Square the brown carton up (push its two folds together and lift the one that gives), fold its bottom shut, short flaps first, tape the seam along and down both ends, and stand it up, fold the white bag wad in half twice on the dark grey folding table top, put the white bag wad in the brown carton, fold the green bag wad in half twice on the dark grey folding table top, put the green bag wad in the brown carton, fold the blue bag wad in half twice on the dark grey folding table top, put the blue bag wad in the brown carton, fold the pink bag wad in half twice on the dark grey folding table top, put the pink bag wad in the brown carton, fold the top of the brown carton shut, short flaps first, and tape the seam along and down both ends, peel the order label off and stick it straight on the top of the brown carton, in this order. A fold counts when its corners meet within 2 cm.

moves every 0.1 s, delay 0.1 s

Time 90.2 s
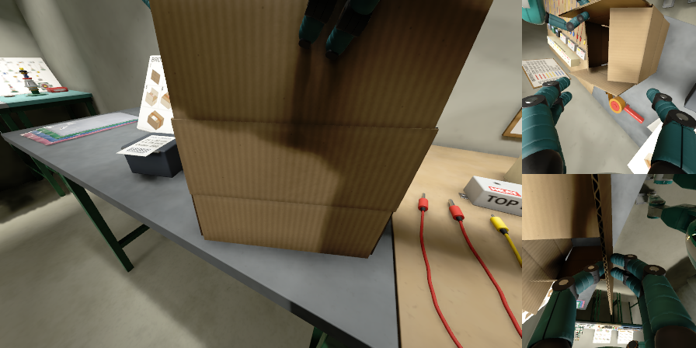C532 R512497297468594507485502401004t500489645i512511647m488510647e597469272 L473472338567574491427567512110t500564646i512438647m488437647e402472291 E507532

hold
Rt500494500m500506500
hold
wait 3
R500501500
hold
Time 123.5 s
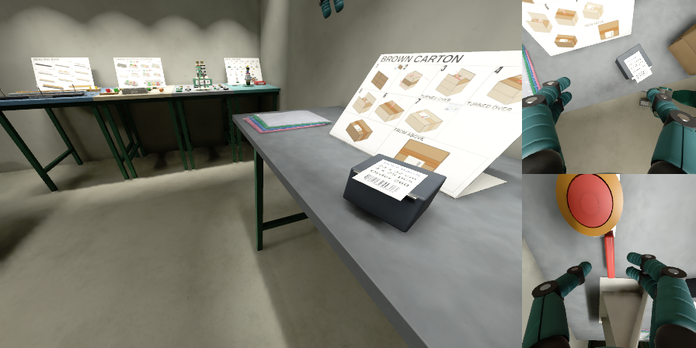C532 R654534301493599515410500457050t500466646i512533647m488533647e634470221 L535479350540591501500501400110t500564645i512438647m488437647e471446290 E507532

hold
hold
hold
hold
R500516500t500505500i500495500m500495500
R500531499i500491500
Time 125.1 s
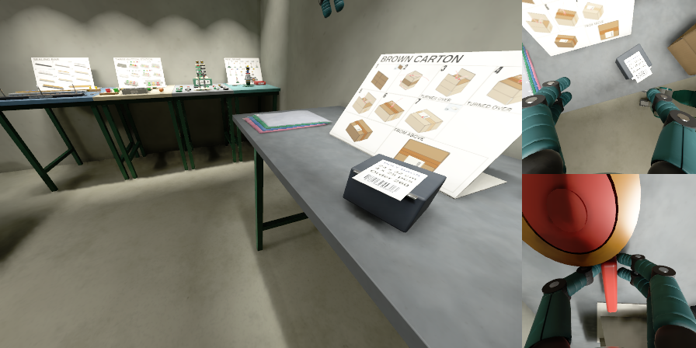C532 R654555301493599516410500457024t500479645i512520646m488520646e633482222 L535479350540591501500501400110t500564645i512438647m488437647e471446290 E507532

Ri500501501
Rm500496500
Rm500496500
Rm500496501
Rm500499500
Rt500511496i500492497m500494497
Rt500521491i500484494m500487494
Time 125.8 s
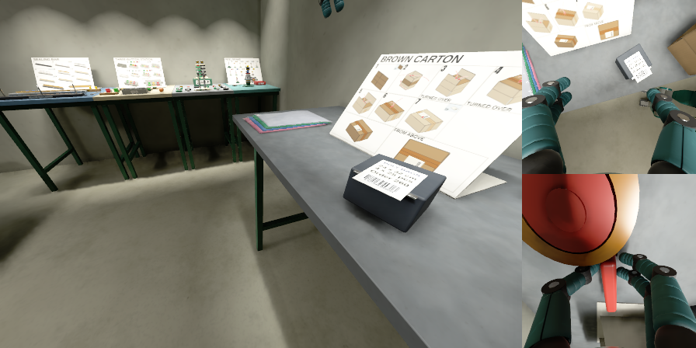C532 R654555301493598516410500457026t500477646i512522647m488517647e633482222 L535479350540591501500501400110t500564645i512438647m488437647e471446290 E507532

Rt500526488i500479492m500481492
Rt500522489i500484494m500481492
Rt500522490i500484494m500480492
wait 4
R500499500
hold
hold
R506494500503502499500
R512488500507505497500
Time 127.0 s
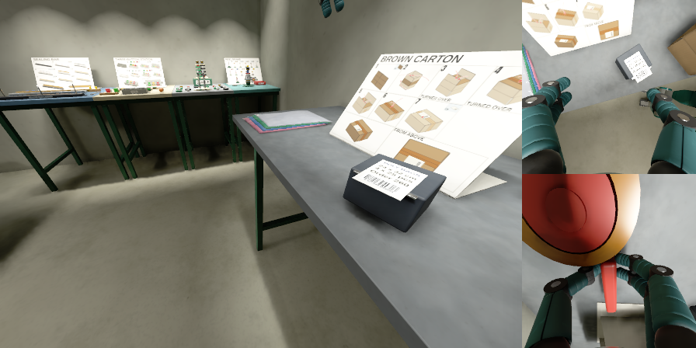C532 R654556301493599516410500457016t500483644i512516645m488516646e633482222 L535479350540591501500501400110t500564645i512438647m488437647e471446290 E507532

R520483500511508494500
R524478499514510492500
R527475497516512490500
R528474496517513488500
R528474493517514487500
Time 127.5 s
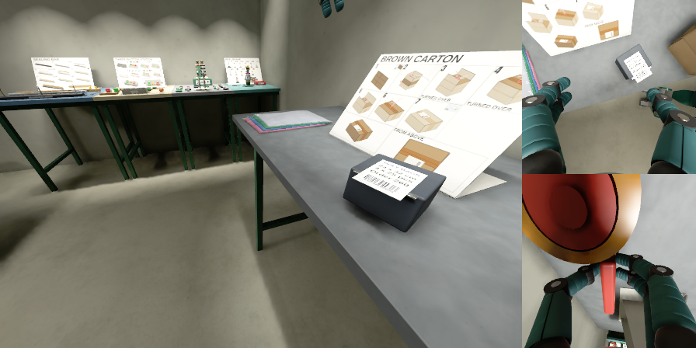C532 R665546301508593536405518474016t500482644i512516645m488515645e636473211 L535479350541591501500501400110t500564645i512438647m488437647e471446290 E507532

R527474492517514485500
R521478492516513485500
R516481492514512486500
R513484492512512487500e498491490
R512485493512512485500e500504490
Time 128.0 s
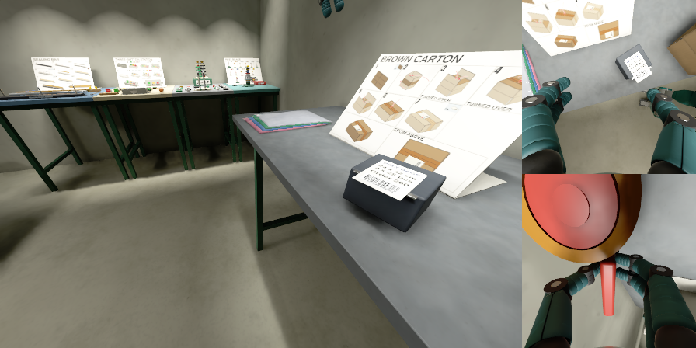C532 R679534297542573554411545507016t500482644i512516645m488515645e636458200 L535479350541591500500501400110t500564645i512438647m488437647e471446290 E507532

R511487493512513484500e501512491
R510487493512513482500e503521493
R508486494511513482500 Le499501501
R504479497507509487500
R501473499503505495500
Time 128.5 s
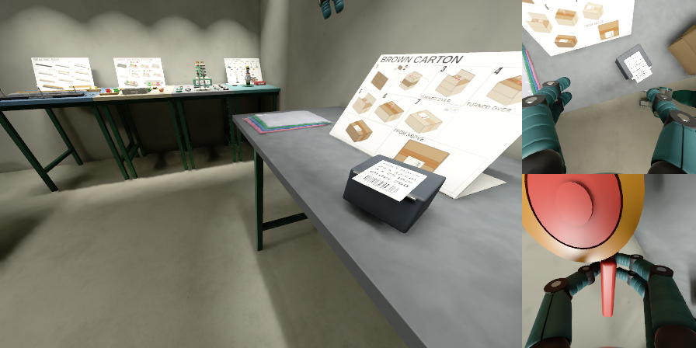C532 R685528293569548554430562535016t500482644i512517645m488515645e636465195 L535479350540591501500501400110t500564645i512438647m488437647e471446289 E507532

R499463501509505499500i500482492m500482492
R497460501517508501500
R496458501521510503500
R497458502521510503500e497484501
R498467501517506502500 Le500500500
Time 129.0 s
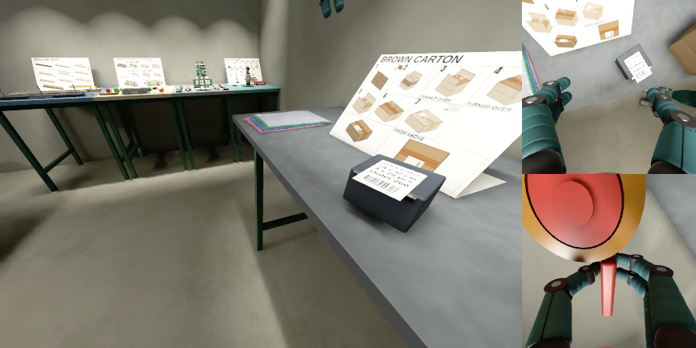C532 R685510292580532551440556558016t500483644i512517646m488515645e635456196 L535479350540591501500501400110t500564645i512438647m488437647e471446290 E507532

R497480502511501502500e495482502
R496487503507499502500e499499495 Le499501501
R498486501507499501500e502511487
R500486498507499501500
R499480501509499501500
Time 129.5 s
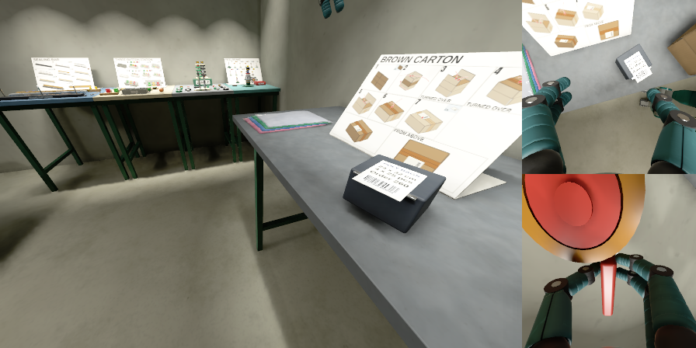C532 R684496293582522553443536574016t500483644i512517645m488515645e634452195 L535479350540591500500500400110t500564645i512438647m488437647e471446290 E507532

R498474501513498503500
R497463502519496505500
R497459501522495507500e501526479
R496458502523495508500e500521485 Le500500500
R492463505522494510500e500519492
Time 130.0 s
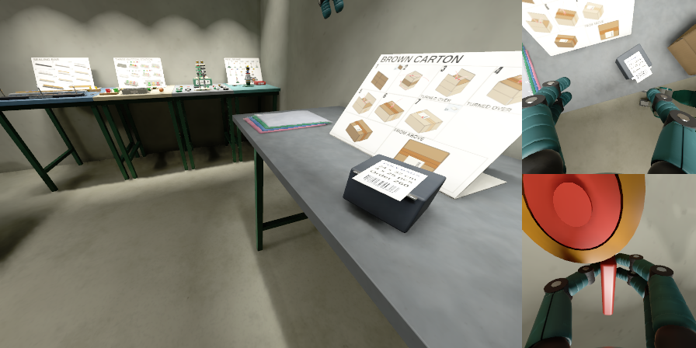C532 R684482294579512560438513578016t500483644i512516645m488515645e635465184 L535479350540591501500501400110t500564645i512438647m488437647e472446289 E507532

R487471509522493511500e500520498
R481477514522492512500
R476487518521492513500
R472492521521492514500
R469497524521491515500
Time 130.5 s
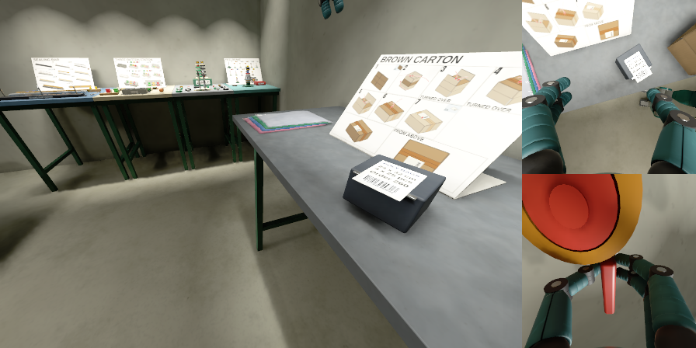C532 R677467299570499572432468566016t500482644i512516645m488515645e635476184 L535479350540591501500501400110t500564645i512438647m488437647e472446289 E507532

R467499525520490516500
R466500526519489517500
R467499525516488518500
R467499525513488520500
R467499525510488522500e495515525
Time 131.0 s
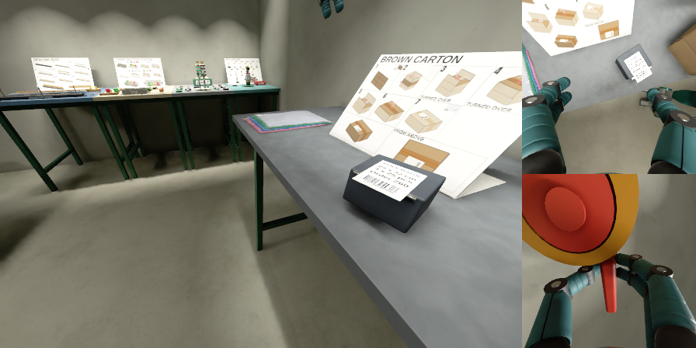C532 R659466313558489581439429534016t500482644i512515645m488515646e634493196 L535479350540591501500501400110t500564645i512438647m488437647e472446289 E507532

R468499525509488523500e496510524
R469499524508488524500
R469499524506488524500
R469498524505488524500
R470499523505488523500t500523489i500485494
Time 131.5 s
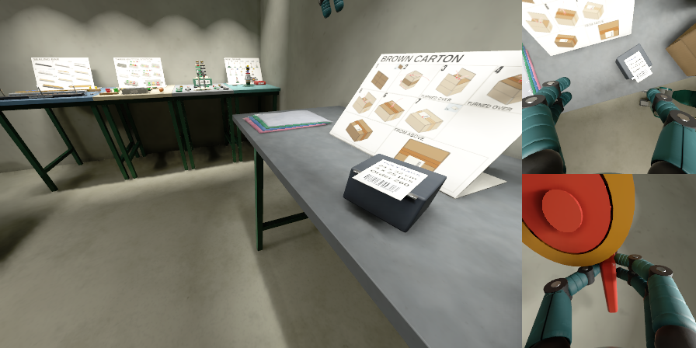C532 R642465328542495590470405509016t500482644i512515645m488515646e631499210 L535479350540591501500501400110t500564645i512438647m488437647e471446290 E507532

R480499515503492516500
R492499506501496507500
hold
hold
hold
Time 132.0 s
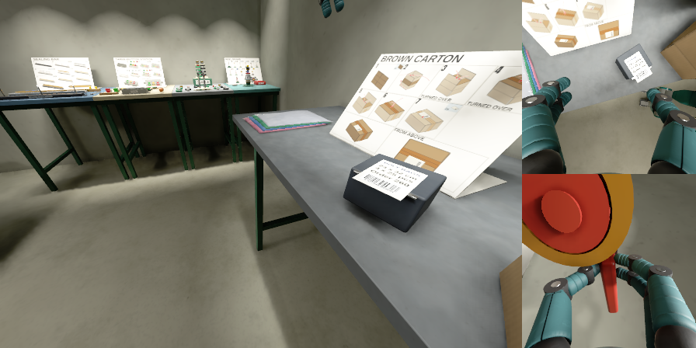C532 R631465336530500596496400501016t500482645i512515645m488515646e629501217 L535479350540591501500501400110t500564645i512438647m488437647e471446290 E507532

hold
hold
R501500499
hold
R500500500
R499499500501501502500
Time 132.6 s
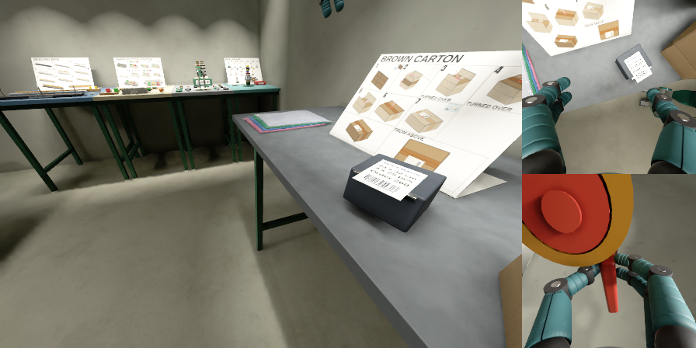C532 R631465336530499596496400501016t500482645i512514645m488515646e629501217 L535479350540591501500501400110t500564645i512438647m488437647e471446290 E507532

hold
R500499500500500501500
hold
hold
hold
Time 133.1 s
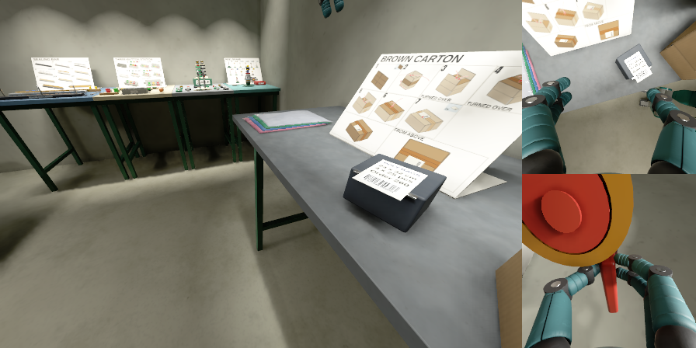C532 R631465336530500595497400501016t500482645i512514645m488515645e629502217 L535479350540591501500501400110t500564645i512438647m488437647e471446290 E507532

Re504492496
Re509480491
Re512473489
Re511471490
R499500500e510471491
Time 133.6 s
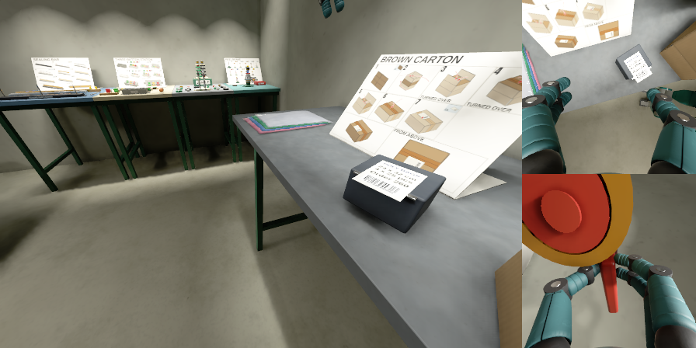C532 R631465336530499595496400500016t500482645i512514645m488515645e632495214 L535479349541591501500501400110t500564645i512438647m488437647e471446289 E507532

Re508471492
hold
Re501493499
hold
hold
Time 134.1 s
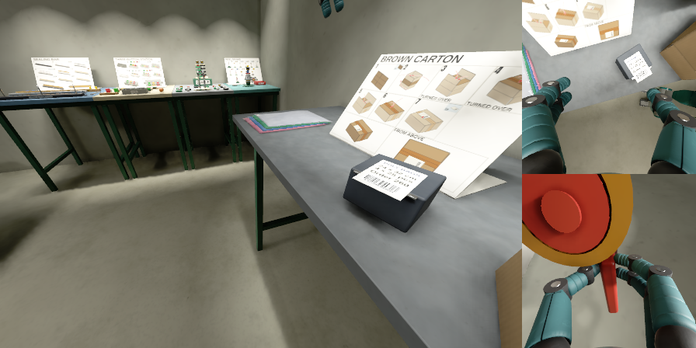C532 R631465336530500595497400501016t500482645i512514645m488515645e635484211 L535479350540591501500501400110t500564645i512438647m488437647e471446290 E507532

R500500500
hold
B498501494
B493503484
B487507471
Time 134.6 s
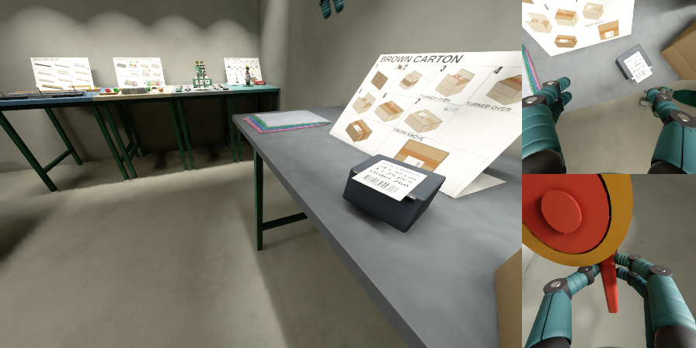C532 R631466336530500595497400501016t500482645i512514645m488515645e635484211 L535479350540591500500501400110t500564645i512438647m488437647e471446289 E507532

B482510459
B478512449
B474514440
B471516433
B469517427
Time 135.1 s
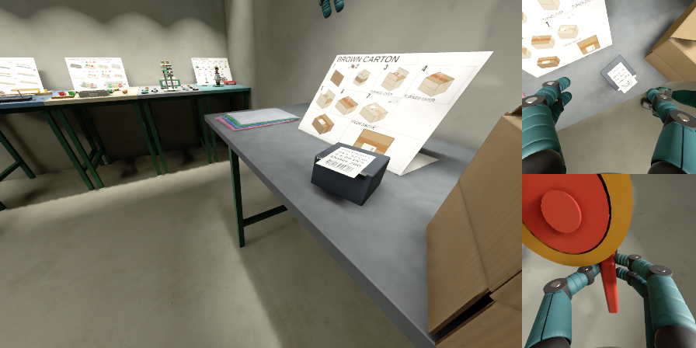C532 R631466336530500595497400501016t500482645i512514645m488515645e635484211 L535479350540591500500501400110t500564645i512438647m488437647e471446289 E507532

B468518424
B468519423
B468519424
B469518427
B471516433
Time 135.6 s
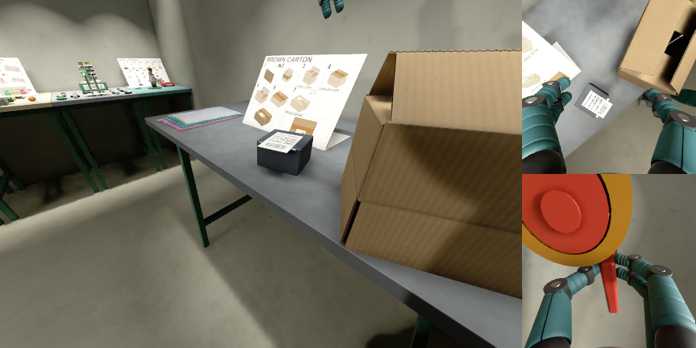C532 R631465336530500595497400501016t500482645i512514645m488515645e635484211 L535479349540592500500501400110t500564645i512438647m488437647e471446289 E507532

B475514440
B478512448
B482509458
B487507470
B493504482
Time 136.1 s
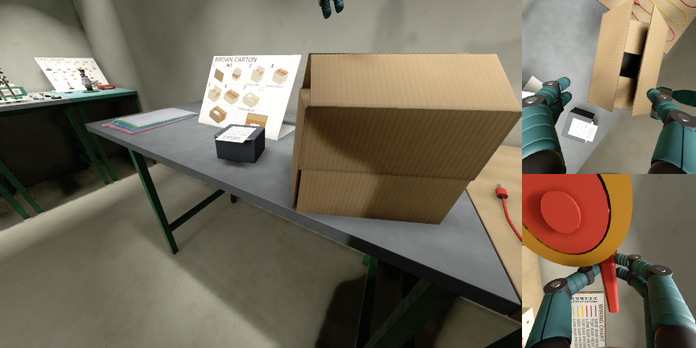C532 R631465336530499595497400501016t500482645i512514645m488515645e635484211 L535479350540592501500501400110t500564645i512438647m488437647e471446290 E507532

hold
hold
hold
hold
hold
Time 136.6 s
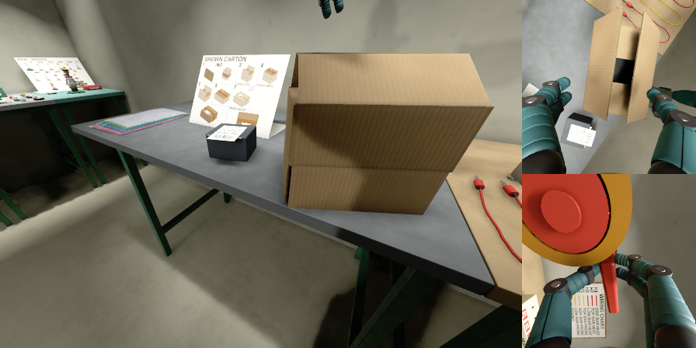C532 R631466336530500595497400501016t500482645i512514645m488515645e635484211 L535479350540591500500501400110t500564645i512438647m488437647e471446289 E507532

E496497
E477484
E447464
E419445
E407438
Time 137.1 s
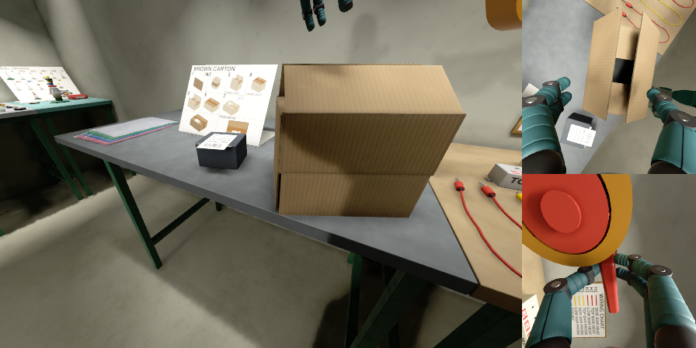C529 R622467347522500598497400500016t500482645i512514645m488515645e636485222 L525480352540591504508501400110t500564645i512438647m488437647e466447287 E502529

E418445
E446464
hold
hold
hold
